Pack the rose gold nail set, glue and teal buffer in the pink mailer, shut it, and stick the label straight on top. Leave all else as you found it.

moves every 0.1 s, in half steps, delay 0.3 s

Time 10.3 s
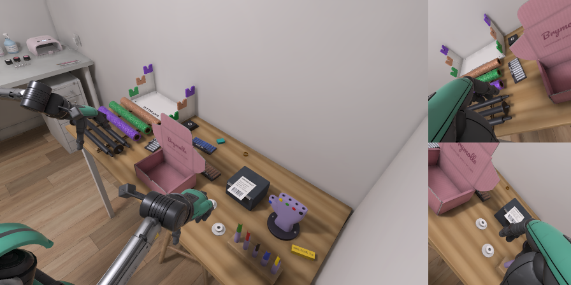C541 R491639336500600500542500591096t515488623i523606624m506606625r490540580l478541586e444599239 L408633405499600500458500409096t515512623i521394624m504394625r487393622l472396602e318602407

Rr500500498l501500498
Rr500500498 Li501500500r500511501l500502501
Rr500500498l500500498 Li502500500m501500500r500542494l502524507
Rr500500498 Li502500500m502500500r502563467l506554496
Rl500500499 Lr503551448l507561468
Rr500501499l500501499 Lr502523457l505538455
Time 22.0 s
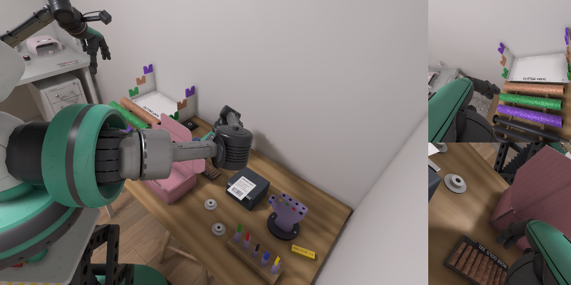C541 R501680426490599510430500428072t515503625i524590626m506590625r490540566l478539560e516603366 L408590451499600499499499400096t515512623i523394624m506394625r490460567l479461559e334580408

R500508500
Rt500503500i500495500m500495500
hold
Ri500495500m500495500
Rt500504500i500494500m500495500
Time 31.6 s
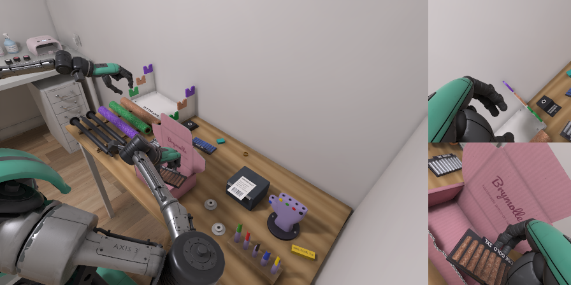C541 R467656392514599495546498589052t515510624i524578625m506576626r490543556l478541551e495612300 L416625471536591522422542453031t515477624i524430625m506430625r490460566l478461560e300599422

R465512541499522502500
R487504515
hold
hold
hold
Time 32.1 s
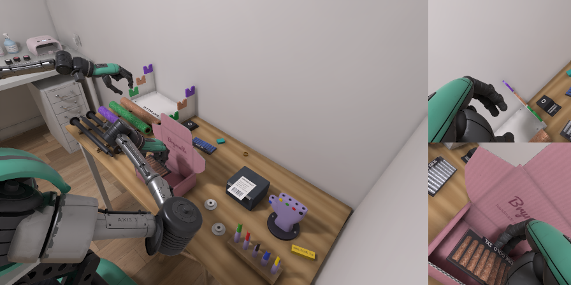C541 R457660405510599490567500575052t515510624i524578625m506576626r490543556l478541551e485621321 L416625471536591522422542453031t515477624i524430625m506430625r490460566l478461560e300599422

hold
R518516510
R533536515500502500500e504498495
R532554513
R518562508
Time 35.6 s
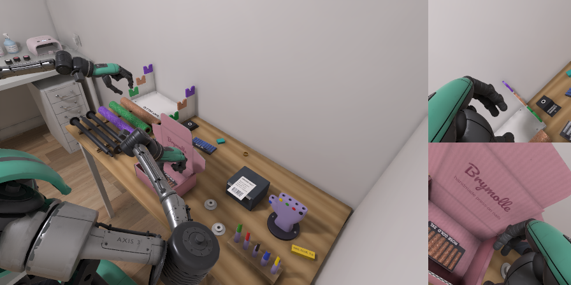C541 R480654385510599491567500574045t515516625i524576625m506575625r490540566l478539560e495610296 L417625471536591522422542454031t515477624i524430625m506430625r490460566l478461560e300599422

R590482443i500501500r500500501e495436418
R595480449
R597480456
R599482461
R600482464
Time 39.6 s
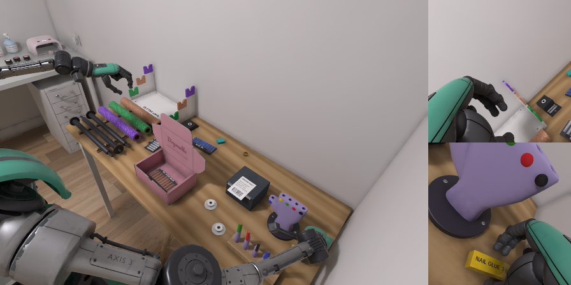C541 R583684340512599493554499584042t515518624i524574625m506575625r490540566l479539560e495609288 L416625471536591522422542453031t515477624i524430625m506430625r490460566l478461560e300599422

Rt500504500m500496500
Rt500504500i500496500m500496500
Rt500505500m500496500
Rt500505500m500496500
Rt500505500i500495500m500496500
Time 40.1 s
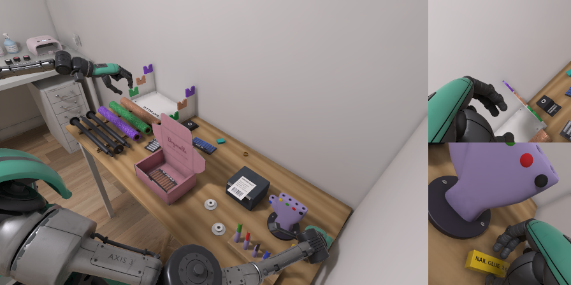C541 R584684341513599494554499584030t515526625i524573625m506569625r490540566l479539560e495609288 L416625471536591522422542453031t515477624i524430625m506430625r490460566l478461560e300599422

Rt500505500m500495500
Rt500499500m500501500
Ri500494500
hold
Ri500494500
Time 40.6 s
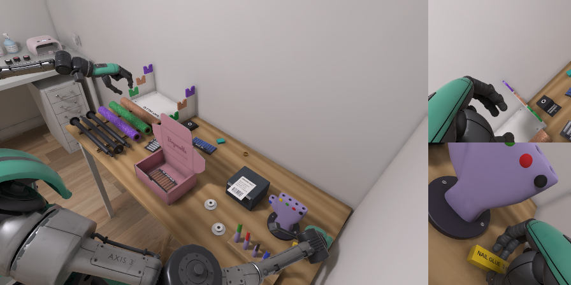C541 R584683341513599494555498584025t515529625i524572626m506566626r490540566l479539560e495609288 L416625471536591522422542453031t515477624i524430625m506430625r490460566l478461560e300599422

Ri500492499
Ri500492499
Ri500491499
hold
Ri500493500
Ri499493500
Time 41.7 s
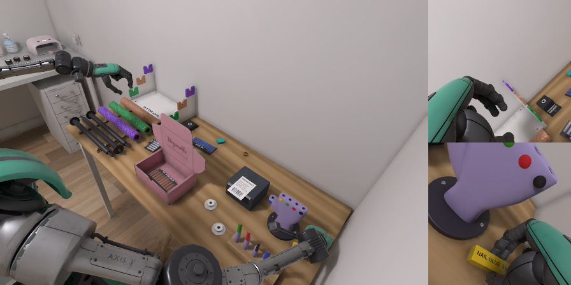C541 R584683341513599494555498584022t515528625i524563627m506567625r490540566l479539560e495609288 L416625471536591522422542453031t515477624i524430625m506430625r490460566l478461560e300599422

Rt501512497i499494497m500496498r500500497l500500498
Rt501514496i498493497m500495498
Ri498491497r500500497l501500497
Rt501511497r500500497
Rr500500497l501500498
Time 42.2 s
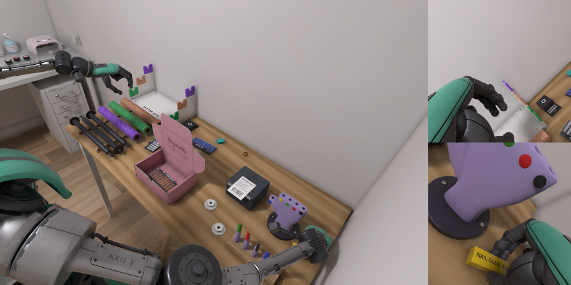C541 R584683341512599494555499584018t515530624i524562626m506566624r490540564l479539558e495609288 L416625471536591522422542453031t515477624i524430625m506430625r490460566l478461560e300599422

Rr500500497l500500498
R498506493
R498482493497500501500t502510497m500496499r500500497l500500498
R499450496
R500420500t502509498i499492498m500497499r500501498l500501498
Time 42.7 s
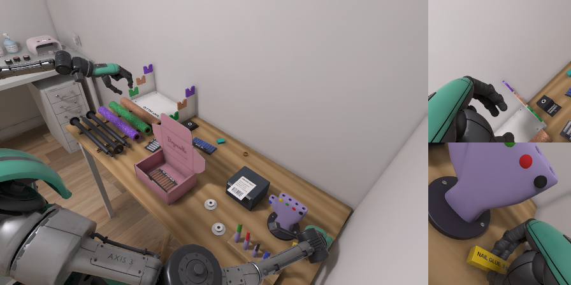C541 R583683340512599493554499584018t515531624i524562626m506565624r490540560l479539555e495609288 L416625471536591522422542453031t515477624i524430625m506430625r490460566l478461560e300599422

R497404501t502508498i499493498
R495396503m500498500l500501499
R493394502t501508498i499494498r499501499l500501499
R489394503
R479398508
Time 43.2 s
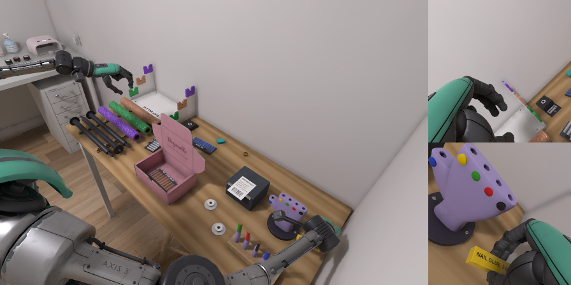C541 R583661340512599492555500584018t515530624i524561626m506565625r490540558l479541552e496599279 L416625471536591522422542454031t515477624i524430625m506430625r490460566l478461560e300599422

R456414519t501510498i499493498m500497499r500502499
R432436528t502511497i499492497
R412464536m499496498
R403488539l500501499
R400502541501500503500t502511497
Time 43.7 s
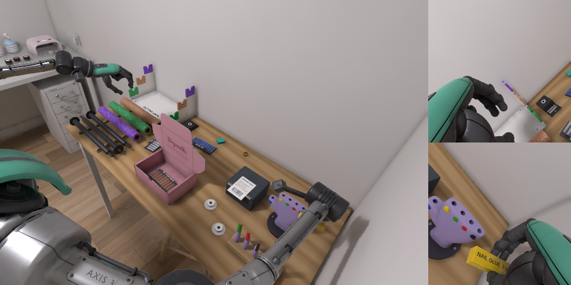C541 R573640343512599492555500584018t515530624i524561626m507565625r490542556l478541552e494589269 L417625471536591522422542453031t515477624i524430625m506430625r490460566l478461560e300599422

R400504541m500497499
R400506543
R398508540501502503500
R399510538501504503500
R400512536499506502500
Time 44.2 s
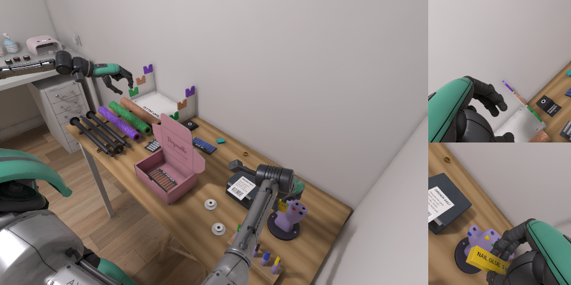C541 R545640355512599492555500583018t515530624i524561626m506564624r490543556l478542551e491583262 L416625471536591522422542453031t515477624i524430625m506430625r490460566l479461560e300599422

R398516536499508502500
R398518536500510500500
R400520534500510500500
R401520537499510502500e516536535
R403522539499510502500e518540552
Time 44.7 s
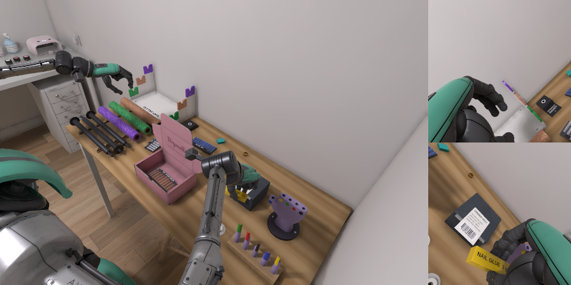C541 R518644364512599491561500579018t515530624i524561626m506564624r490543556l478542551e492585264 L416625471536591522422542453031t515477624i524430625m506430625r490460566l478461560e300599422

R405520546500508500500e519550559
R407522551500506500500e516558573
R410524555499504502500e508564583
R413524560e502566591
R416524563e493564597
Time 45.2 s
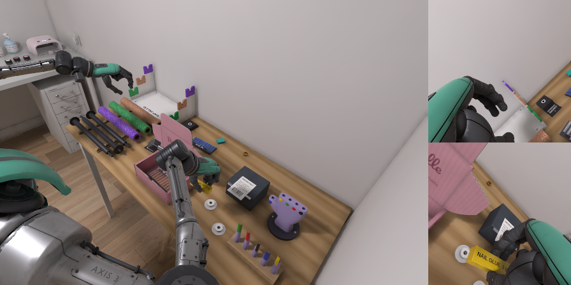C541 R496649375511599491566500575018t515530624i524561626m506564624r490543556l478542551e496597278 L416625471536591522422542453031t515477624i524430625m506430625r490460566l478461560e300599422

R419524566500500500500t501508498i499494498m500498499e486558601
R421522569e479552601
R420522570e471546600
R422520571e463540599
R424516572e458532596
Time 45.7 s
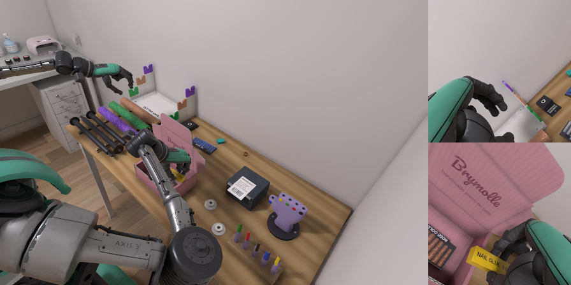C541 R474655391510599490567500574018t515530624i524561626m506565624r490543556l478542551e494613303 L417625471536591522422542453031t515477624i524430625m506430625r490460566l478461560e300599422

R427516567e457526587
R454510544e469514555
hold
R500498500
hold
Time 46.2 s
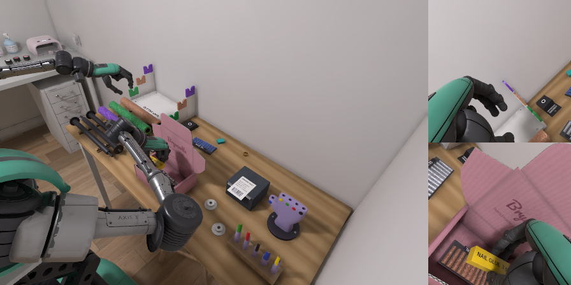C541 R456660409510599490567501574018t515530624i524561626m506565624r490543556l478542551e484621325 L416625471536591522422542453031t515477624i524430625m506430625r490460566l478461560e300599422

hold
hold
R510526509
R518554516
R516572514
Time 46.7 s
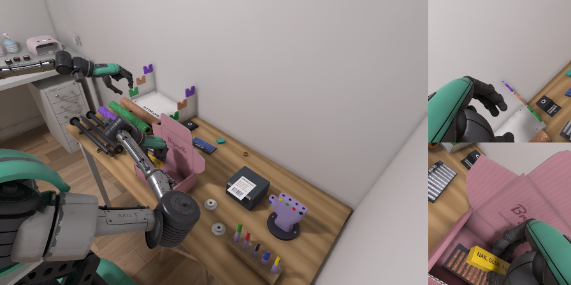C541 R456660409510599491567500574018t515530624i524561626m506565624r490543556l478542551e484621325 L416625471536591522422542453031t515477624i524430625m506430625r490460566l478461560e300599422

R508572507t501510497i498493498m500497499
R501562503t501511497
R500546500t501509498i499494499e494510498
R498524499t500503500i500498500m500499500
Rt500499500i501500500m500501500
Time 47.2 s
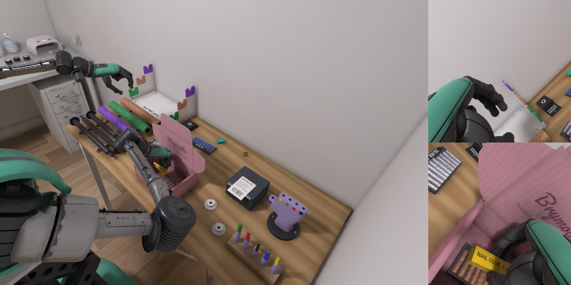C541 R459676412510599490567501574018t515530624i524561626m506565624r490543556l478542551e481625324 L417625471536591522422542453031t515477624i524430625m506430625r490460566l478461560e300599422

Rt500499500i500501499m500502500
Rt500498500i500502500m500502500
R501500498t500498500i500503500m500503500
Rt500497500i500503500
Ri500506499r500498502l500499501
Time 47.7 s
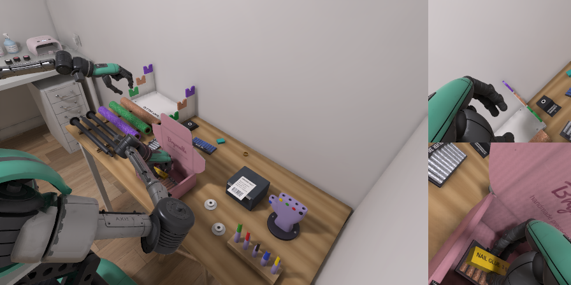C541 R459679412510599490567500574022t515528624i524563626m506566624r490543556l478542551e481626324 L416625471536591522422542454031t515477624i524430625m506430625r490460566l478461560e300599422

Rr500497504l501497503
Ri499503500m500500501r500498506l501498506
Rl501499504
Rl500500502
Rr500500502l500500502
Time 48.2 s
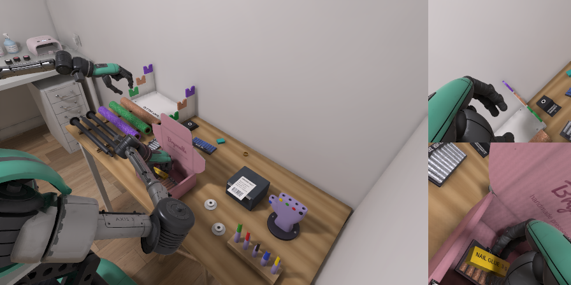C541 R459679411510599490567500574029t515525624i524569625m506569625r490540561l479540555e481626324 L416625471536591522422542453031t515477624i524430625m506430625r490460566l478461560e300599422

Rr500500502
Rr500500502
R500494500r500500502l500500502
R500470500r500500502
R499442497t500499500i500501500m500501500
R493416489
R492404480503500499500e520472498
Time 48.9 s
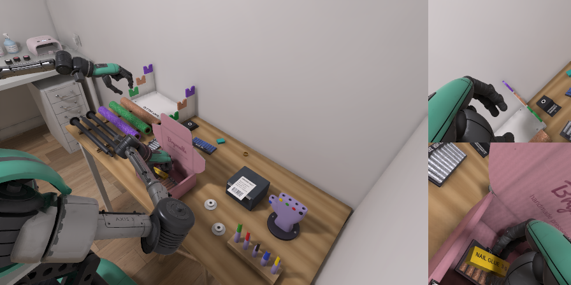C541 R459677411510599490567500574029t515525624i523569626m506569625r490540565l478540559e482625324 L416625471536591522422542453031t515477624i524430625m506430625r490460566l478461560e300599422

R508402469508498496500l501499500e530466478
R530408459512496496500e538464454
R545414454515494494500e542462436
R553418454515494494500e541458427
R559422456515494494500
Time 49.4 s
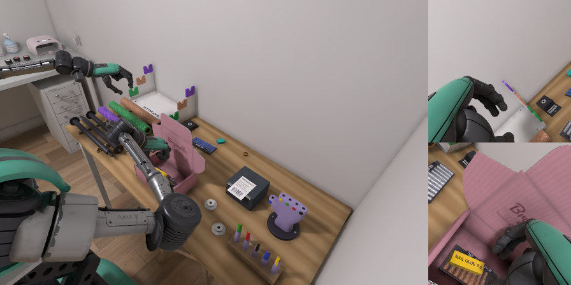C541 R460656407512599495566496575031t515524624i524570626m506570625r490540566l479539559e488618319 L416625471536591522422542453031t515477624i524430625m506430625r490460566l478461560e300599422

R564424460515494494500
R568428466516494495500
R575434472516494495500
R584446488517494493500
R593460505517492493500
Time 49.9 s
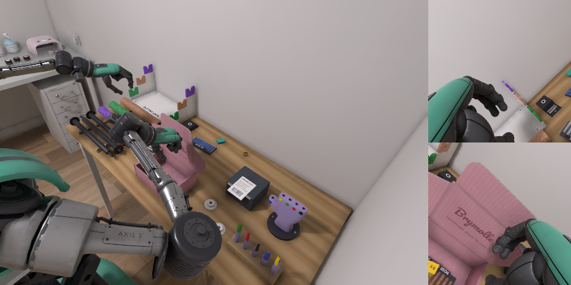C541 R475635396517598510561482577031t515524624i524570626m506570625r490540566l479539559e497606298 L416625471536591522422542454031t515477624i524430625m506430625r490460566l478461560e300599422

R595478525517492493500
R594496541517494493500
R591506549517494493500e500500500
R585510549516494495500
R553506530512496496500
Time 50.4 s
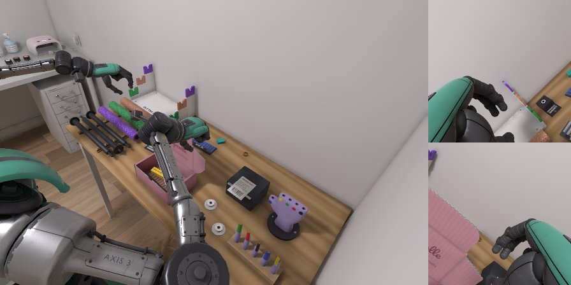C541 R500624398522594527554465576031t515524624i524570626m506570625r490540566l479539559e497599284 L416625471536591522422542453031t515477624i524430625m506430625r490460566l478461560e300599422

R519506513
hold
hold
hold
R498500499
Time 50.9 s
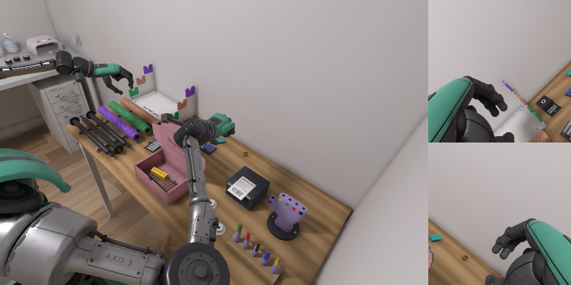C541 R512625405524591535551458575031t515524624i524570626m506570625r490540566l479539559e498600285 L417625471536591522422542454031t515477624i524430625m506430625r490460566l478461560e300599422

B501500497
B503500487
B506501474
B509501460
B511501448
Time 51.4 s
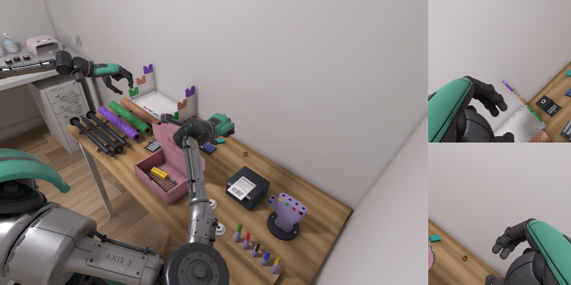C541 R513625404525590535552457574031t515524624i524570626m506570625r490540566l479539559e497600284 L419625471537591521422542455031t515477624i524430625m506430625r490460566l478461560e302599424

B513501438
B515501431
B517501426
B517501423
B517501423
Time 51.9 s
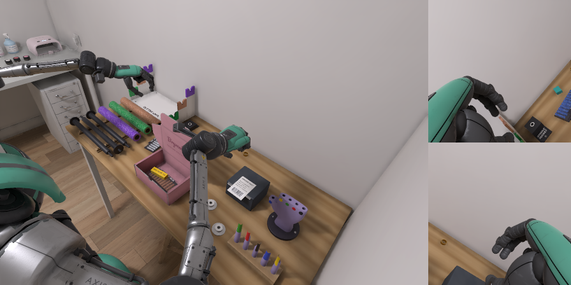C541 R527625384530590530564457564031t515524624i524570626m506570625r490540566l479539559e490600266 L446625467540591515415542468031t515477624i524430625m506430625r490460566l478461560e326599442

B516501427
B515501433
B512501442
B510501453
B508501465
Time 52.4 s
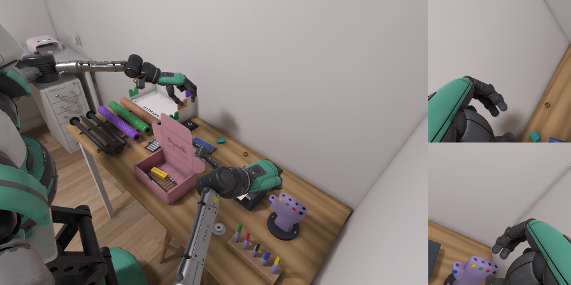C541 R544625349537590521579457545031t515524624i524570626m506570625r490540566l479539559e476600245 L487625450542591504410542493031t515477624i524430625m506430625r490460566l478461560e364599459

B505501478
hold
hold
hold
hold
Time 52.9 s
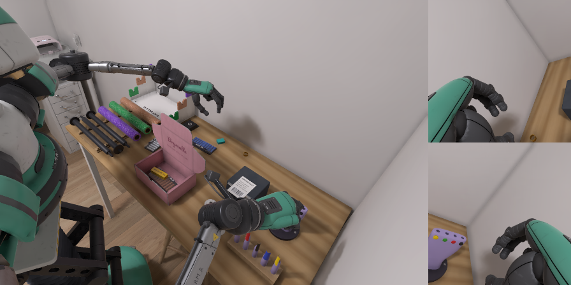C541 R548625330539591516584457534031t515524624i524570626m506570625r490540566l479539559e468600238 L506625438542591498409542505031t515477624i524430625m506430625r490460566l479461560e381599462

hold
hold
E510498
E534494
E568489
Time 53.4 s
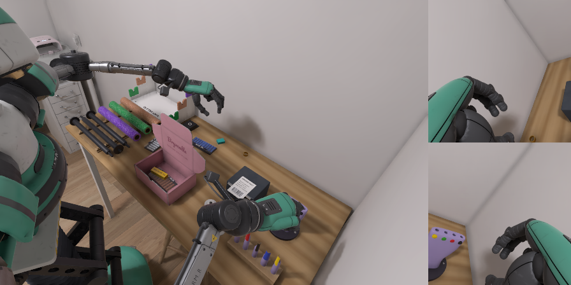C541 R547625330540590516584457534031t515524624i524570626m506570625r490540566l479539559e468600238 L505625438542591498410542505031t515477624i524430625m506430625r490460566l478461560e381599462

E602484
E628480
E642477
E643477
E630479
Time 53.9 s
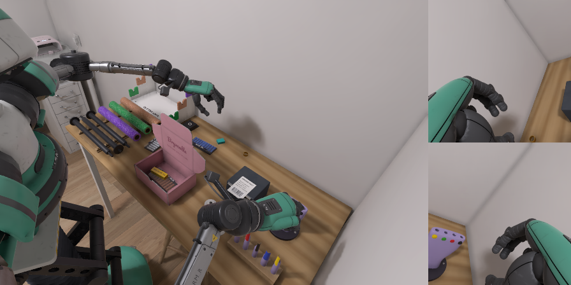C541 R547625330540590516584457534031t515524624i524570626m506570625r490540566l479539559e468600238 L505625438542591498410542505031t515477624i524430625m506430625r490460566l478461560e381599462

E604483
E568489
hold
hold
hold
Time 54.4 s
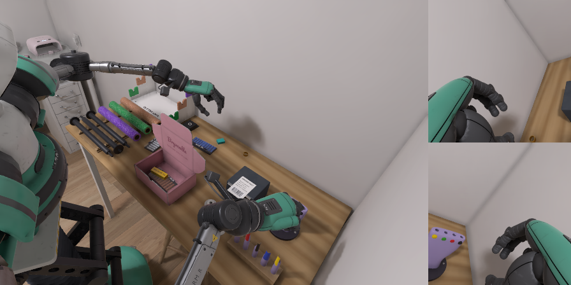C541 R547625330540590516584457534031t515524624i524570626m506570625r490540566l479539559e468600238 L505625438542591498410542505031t515477624i524430625m506430625r490460566l478461560e381599462

hold
hold
hold
L510530521500496508500t500502500i500498500m500498500
L519562544500494517500t500507500i500492500m500492500
L525578555499492521500t500511500i500488500m500488500
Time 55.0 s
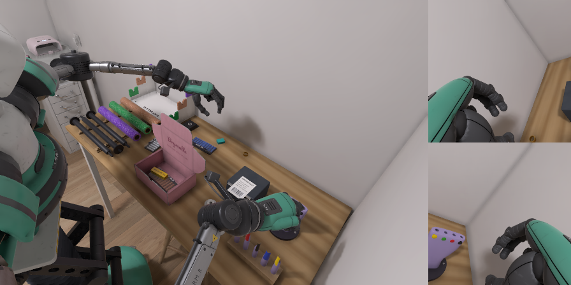C541 R547625330540590516584457534031t515524624i524570626m506570625r490540566l479539559e468600238 L505625438542591498410542505031t515477624i524430625m506430625r490460566l478461560e381599462

L525576555499490521500
L523574554499490521500
L520576551500492520500
L520578551500492520500
L519580549499492518500
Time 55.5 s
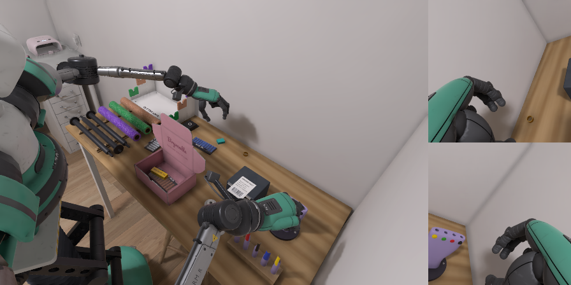C541 R547625330540590516584457534031t515524624i524570626m506570625r490540566l479539559e468600238 L510643451526597499403526498054t515487624i524419625m506418625r490460566l478461560e390603460

L519580549499492518500
L519582546502492518500
L519582546502492518500
L516576544500492517500
L510546527502494510500
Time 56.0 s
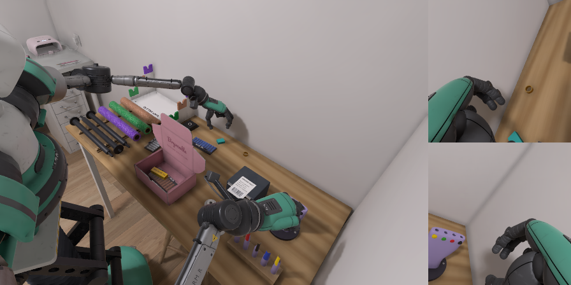C541 R547625330540590516584457534031t515524624i524570626m506570625r490540566l479539559e468600238 L514663463510600499401510492055t515488624i524418625m506418625r490460566l478461560e403609454

L504516510
hold
L497498500500500500500
hold
hold
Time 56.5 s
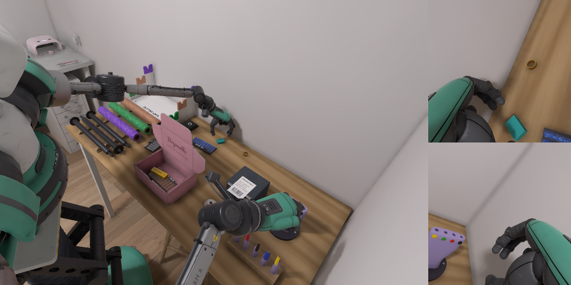C541 R548625330540590516584457534031t515524624i524570626m506570625r490540566l479539559e468600238 L517675470500600500401500487055t515488624i524418625m506418625r490460566l478461560e412611448

L504510501500486500500t500498500i500502500m500502500
L504520504500472500500t500495500l500500499e506500497
L503532503500470500500t500499500l501500500e506504494
L503538503501476499500e508510489
L500544500500486500500
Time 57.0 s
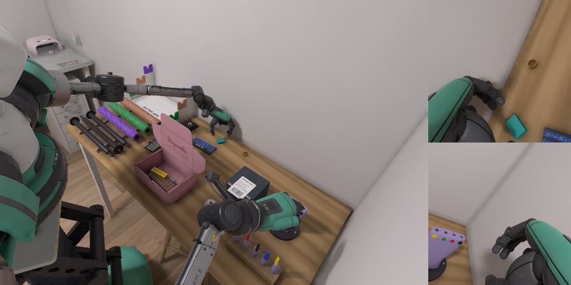C541 R547625330540590516584457534031t515524624i524570626m506570625r490540566l479539559e468600238 L517678470499600500403499478052t515486624i524420625m506419625r490460566l478461560e413611448

L500538500
L499526499
hold
hold
Lt500497500i500503500m501502500
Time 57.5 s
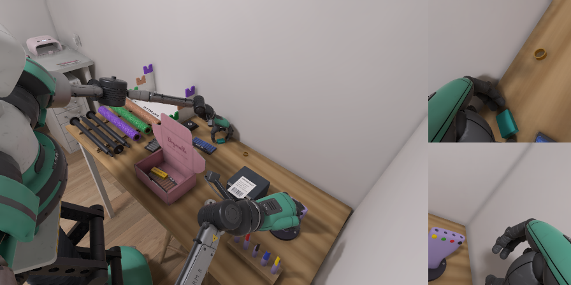C541 R547625330540590516584457534031t515524624i524570626m506570625r490540566l479539559e468600238 L517687470500600500406500467051t515487624i524420625m506420625r490460566l479461560e415614445

Lt500495500i500505500m501504500
Lm500504500
Li500505500m500504500
Lt500495500i500505500m500504500
Lm500504500
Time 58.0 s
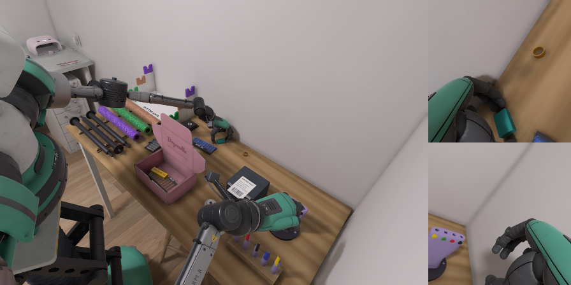C541 R547625330540590516584457534031t515524624i524570626m506570625r490540566l479539559e468600238 L517687470500600500406500467046t515485624i524424625m506424625r490460566l479461560e415614444

Li500505500m500504500
Lt500495500i500505500m500504500
Lm500504500
Lt500495500i500505500m500504500
Lt500494500i500505500m500504500
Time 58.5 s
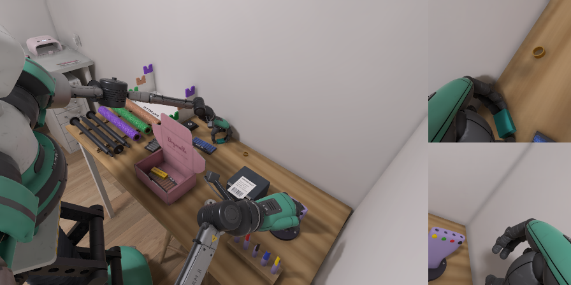C541 R547625330540590516584457534031t515524624i524570626m506570625r490540566l479539559e468600238 L517687470500600500406500467038t515483624i524430625m506429625r490460566l479461560e415614445

Li500505500m500504500
Lt500499500i499500500m500504501
Lt500495499i499502499m500501500
Lt501490499i499504499m500501499r500500499l500500498
Lt501485497i500506498m500503498r500500497
